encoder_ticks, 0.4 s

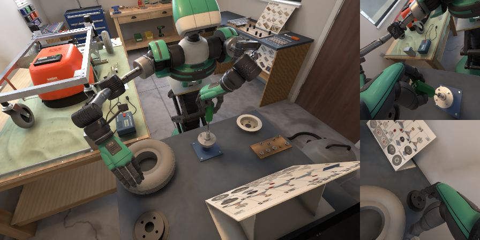R joints 86 64 -55 64 93 -77 -30, 599 -460 190, 0 0 -100, 89 46 0, 96, tips 15 -10 124, 21 99 126, 4 104 126, -12 104 122, -28 102 103. L joints 112 -11 -81 30 130 -103 -83, 497 -118 260, -1 -1 -100, 69 72 -1, 27, tips 14 -24 125, 25 -66 126, 6 -67 125, -10 -42 56, -22 -42 51. Torso joints 226. Base. Camera 950 -368 690, -70 19 -69, 33 94 -7
3026,2772,1426,2778,3103,1171,1701,96,15,-10,124,21,99,126,4,104,126,-12,104,122,-28,102,103,3319,1927,1125,2390,3524,881,1107,27,14,-24,125,25,-66,126,6,-67,125,-10,-42,56,-22,-42,51,226,0,0,2048

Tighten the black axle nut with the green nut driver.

3028,2773,1427,2778,3103,1169,1701,96,15,-10,123,21,103,125,4,104,126,-12,104,122,-28,102,103,3316,2112,1112,2719,3479,1133,1469,40,14,-19,125,24,-75,126,6,-74,125,-10,-40,61,-22,-41,54,225,0,0,2048
